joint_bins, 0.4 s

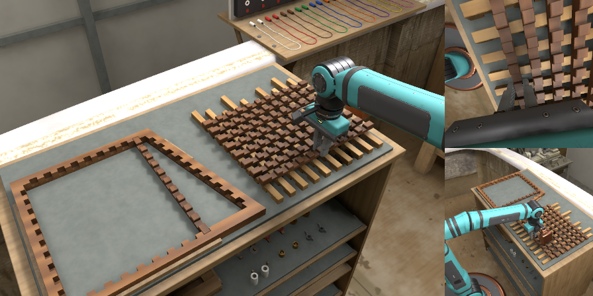R joints -9 -11 114 0 78 85, 530 75 55, 0 0 -100, 97 25 0, 17. Camera -143 564 788, 70 -22 -67, -32 -95 -2

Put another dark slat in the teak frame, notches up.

100 135 111 127 138 108 1
